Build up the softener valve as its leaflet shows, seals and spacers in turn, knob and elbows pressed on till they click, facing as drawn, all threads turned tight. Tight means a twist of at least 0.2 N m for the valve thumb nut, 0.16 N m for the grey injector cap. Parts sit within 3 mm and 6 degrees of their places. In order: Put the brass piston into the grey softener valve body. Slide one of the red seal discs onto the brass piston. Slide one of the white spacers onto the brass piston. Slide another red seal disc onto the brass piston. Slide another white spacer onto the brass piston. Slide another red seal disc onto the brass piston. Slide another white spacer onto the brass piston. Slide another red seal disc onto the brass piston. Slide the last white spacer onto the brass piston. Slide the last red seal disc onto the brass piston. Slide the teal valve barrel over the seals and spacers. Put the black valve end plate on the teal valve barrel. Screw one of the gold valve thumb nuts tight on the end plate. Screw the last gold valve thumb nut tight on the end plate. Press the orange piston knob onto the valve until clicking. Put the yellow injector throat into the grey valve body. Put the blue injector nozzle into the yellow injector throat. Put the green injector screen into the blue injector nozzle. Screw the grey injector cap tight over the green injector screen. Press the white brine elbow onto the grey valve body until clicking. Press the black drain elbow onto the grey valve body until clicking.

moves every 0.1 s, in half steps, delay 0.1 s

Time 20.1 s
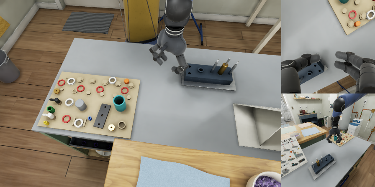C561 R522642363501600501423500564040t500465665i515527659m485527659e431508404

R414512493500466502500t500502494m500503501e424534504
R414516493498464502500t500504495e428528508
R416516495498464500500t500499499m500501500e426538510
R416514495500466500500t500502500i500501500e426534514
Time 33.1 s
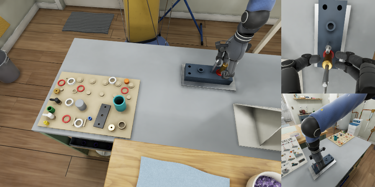C561 R593654372498600494511506599039t500468659i515530660m485530660e496527404

R490416502e492448508
R478420503
R454436502
R430458500502500502500
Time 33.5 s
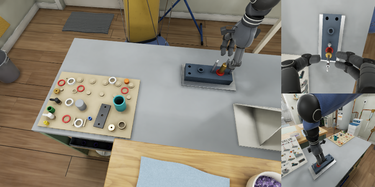C561 R589637372498600494511506599039t500468659i515530660m485530660e488515405

R412482499
R404498497502498500500
R400508499e408498489
R398510499
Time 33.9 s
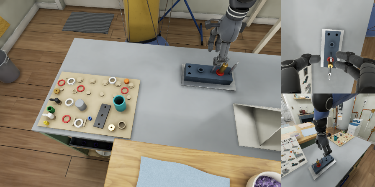C561 R569634371499600495511506599039t500468659i515530660m485530660e468512402

R398510501502500502500
R398510499
R398512499502500500500e410504501
R398512499
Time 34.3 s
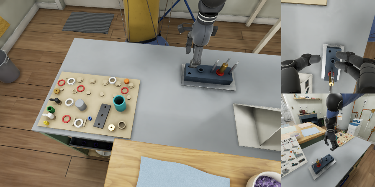C561 R546637370498600495510505599039t500468659i515530660m485530660e447512402

R398510499502498500500
R398510501
R398510499e414510513
R398512499502500502500e417506517
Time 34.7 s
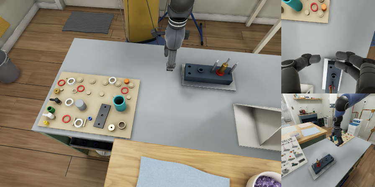C561 R523640369499600496509504599039t500468659i515530660m485530660e426514404

R398510499e415508521
R398510499502500500500e413514523
R398510499e417514525
R398510499e419512529
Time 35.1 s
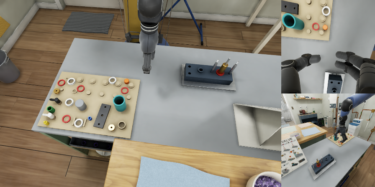C561 R501643368500600497509503600039t500468659i515530660m485530660e406515409

R398510499e421514531
R400510499502498502500e421516533
R398510499e423516535
R398510499e423516539
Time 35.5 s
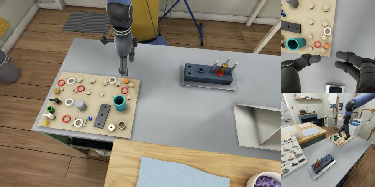C561 R478646367499600498508502600039t500468659i515530660m485530660e388518417

R398510499500500500500e427516540
R398510499e429520542
R398510499e433520542
R400510499e429536544
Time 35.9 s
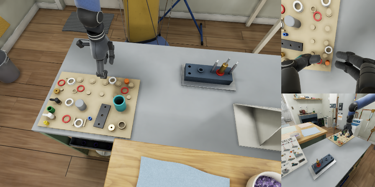C561 R455649366500600498508502600039t500468659i515530660m485530660e371521427

R398510499502500500500e431548544
R398512499
R398510499
R402512501500498502500
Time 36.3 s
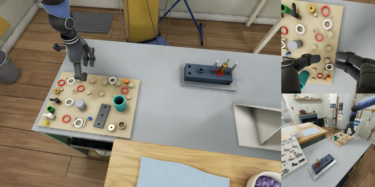C561 R432652365501600500508500600039t500468659i515530660m485530660e356529437

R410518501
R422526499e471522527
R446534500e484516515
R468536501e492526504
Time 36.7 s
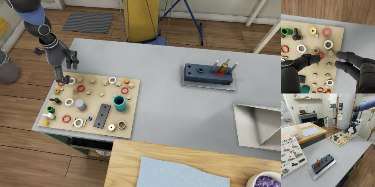C561 R413657364500600500507500600039t500468659i515530660m485530660e349533444

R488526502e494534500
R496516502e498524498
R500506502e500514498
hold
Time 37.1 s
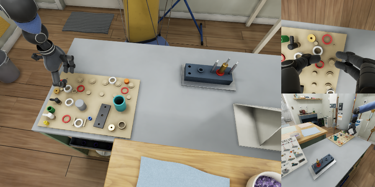C561 R410663364500600500507500600039t500468659i515530660m485530660e348538444

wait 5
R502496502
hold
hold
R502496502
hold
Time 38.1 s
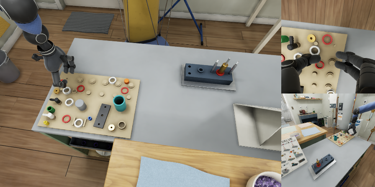C561 R410663364500600500507500600039t500468659i515530660m485530660e348538444

R502492502
R502478500500498500500
R500466492500496500500
R493472466500488500500
R488488444500480500500
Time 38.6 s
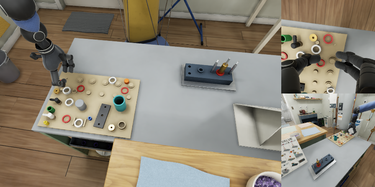C561 R410659362500600500505500600039t500468659i515530660m485530660e349536443

R490518446500480500500
R493544462500486502500e531510465
R495552484
R500548498498498500500
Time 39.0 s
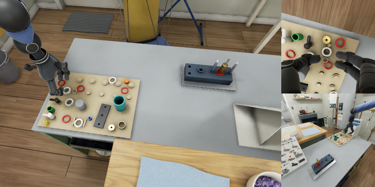C561 R408665351500600501492499600039t500468659i515530660m485530660e355538436

R502536504e502536494
R502524504e498534498
R500512504e500522498
hold
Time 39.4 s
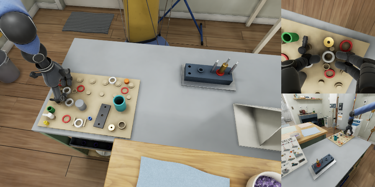C561 R408673351500600500491500600039t500468659i515530660m485530660e355543436

hold
hold
Rt500507500i500495500m500495500
hold
Ri500495500m500495500
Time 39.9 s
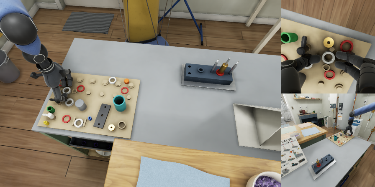C561 R408673351500600500492500600034t500471659i515528660m485528660e355543436

R502496502t500503500i500495500m500495500
Ri500495500m500495500
Rt500497500i500499500m500499500
Rt500499499i500499499m500499499
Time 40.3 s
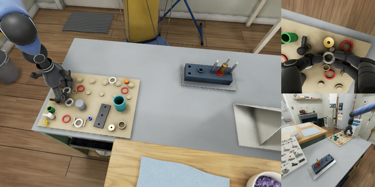C561 R408673351500600500492500600028t500473659i515524661m485524661e355543436

Rt500502497i500498498m500498498
Rt500506497i500495498m500495498
hold
R502494502
R500488502
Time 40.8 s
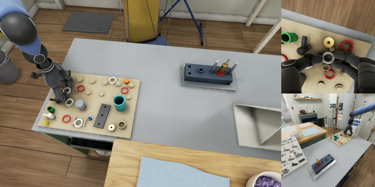C561 R408673351500600500492500600027t500474658i515523660m485523660e355543436

R500476502
R502462502
R506446502
R508430502
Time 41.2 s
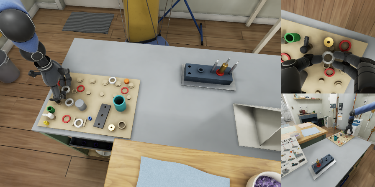C561 R408667351500600500492500600027t500474658i515523660m485523660e354541438

R520428505
R542434507e516474487
R568448508502502502500e527476475
R590462507e539480465
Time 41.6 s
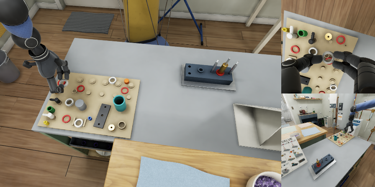C561 R414653352500600499492501600027t500474658i515523660m485523660e355535437

R600476511502504500500e541488463
R604478513500504500500e545490461
R605480515500504500500e547490460
R606482513e555494456
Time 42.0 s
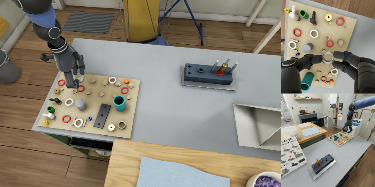C561 R436648354500600499495501600027t500474658i515523660m485523660e365532429

R604482513502502498500e559492456
R604482513500504498500e561486458
R606482510e569466460
R606482513500502500500e575466460
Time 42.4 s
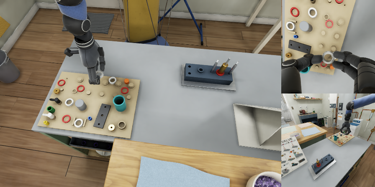C561 R459645357500600500497500600027t500474658i515523660m485523660e379526419

R604480513500504500500e571482462
R602480513e569492464
R602482513500502498500e569494466
R604482513500504498500e575498466
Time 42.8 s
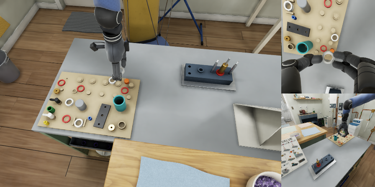C561 R482641359499600500499500600027t500474658i515523660m485523660e396522412

R606482513e577496467
R606482513500504500500e579496469
R604482513e585478475
R604482513500502498500e593466481
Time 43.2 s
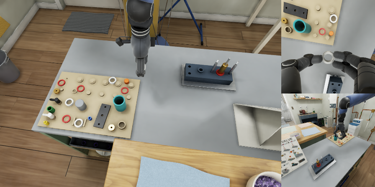C561 R505638362500600500503500600027t500474658i515523660m485523660e414519405

R604480513500504498500e589474483
R604482511
R604482513500502498500
R604484513500504500500
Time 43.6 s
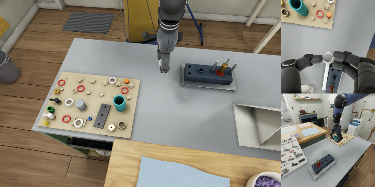C561 R528635364500600500505500600027t500474658i515523660m485523660e434515402

R604482513
R606482513498502500500t500504499i500495498e594500493
R606482513498504498500e596498497
R604482513e600484505
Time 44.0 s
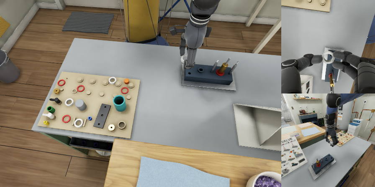C561 R551632367500600500507500600027t500473659i515523660m485523660e455514401

R604482513500502498500e606474513
R604480513500504500500e605484515
R602484513e600504513
R600490513498502498500e596516511
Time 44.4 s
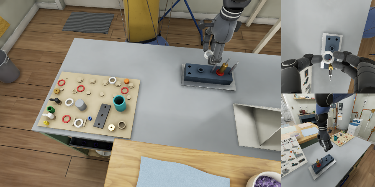C561 R574628369499600501510499599027t500473659i515522660m485522660e478510404

R590500509498502498500e586520511
R570516508
R546532508498502498500
R524544505
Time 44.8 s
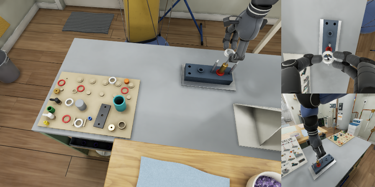C561 R591631371500600500511500599027t500473659i515522660m485522660e492514406

R508548504
R502546502
R500536502
R502522502
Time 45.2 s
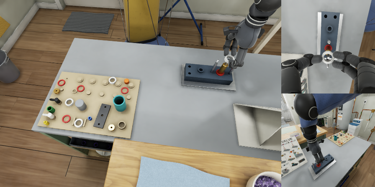C561 R593641371500600500512500599027t500473659i515522660m485522660e494521405

R502510504
hold
hold
R500498502
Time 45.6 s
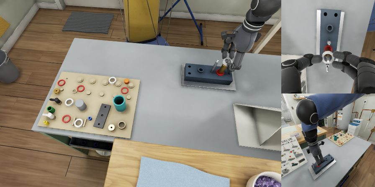C561 R593643371501600500512500599027t500473659i515522660m485522660e494522405

hold
R502498502500500502500
hold
hold
hold
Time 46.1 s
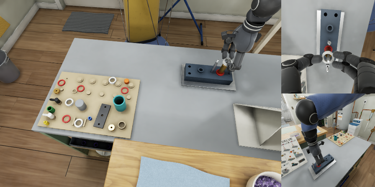C561 R593644371500600500512500599027t500473659i515522660m485522660e495522405

hold
hold
R500498504
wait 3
R502504504496500500500
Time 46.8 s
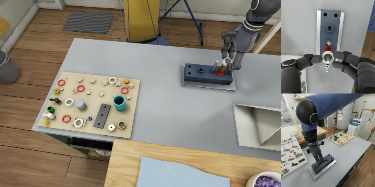C561 R593644372500600500512500599027t500473659i515522660m485522660e495522405

R502508506494500502500
R500510506494500502500
R502512504494500500500
R500520504496500500500
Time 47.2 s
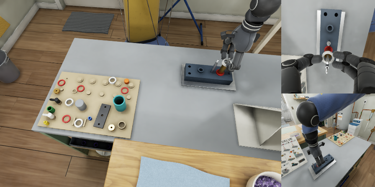C561 R593646372499600496512504599027t500473659i515522660m485522660e495523405

R500524504t500506497i500496498e512516500
R502532502
R500538502
R500540504
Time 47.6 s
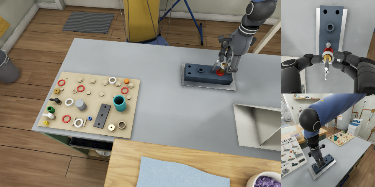C561 R593653372499600495512505599027t500473659i515522660m485522660e497527405

R500538502
R500530502
R500522502
hold
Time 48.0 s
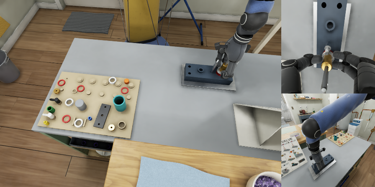C561 R593661372499600495512505599027t500473659i515522660m485522660e497532404

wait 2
Rt500504498i500497499m500497499
R502498502t500501500i500499500m500499500
Rt500499500i500501500m500501500
Rt500498500i500502500m500502500
R500490504t500496500i500504500m500504500
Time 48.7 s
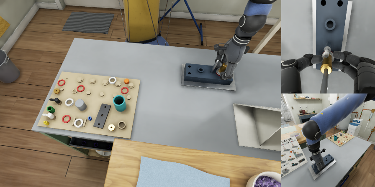C561 R593661372499600495512505599028t500472659i515523660m485523660e497532404

R500478504t500494500i500507500m500507500
R500458502t500497500
R500444502
R502428504e500454510
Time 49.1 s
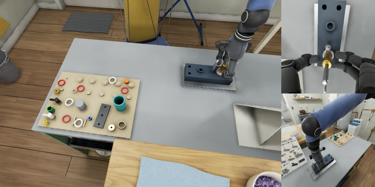C561 R593654372499600495512505599039t500468659i515529660m485529660e496527404

R498418502500498502500e500448512
R486418502500496502500
R468428501500494500500
R442446500502492500500
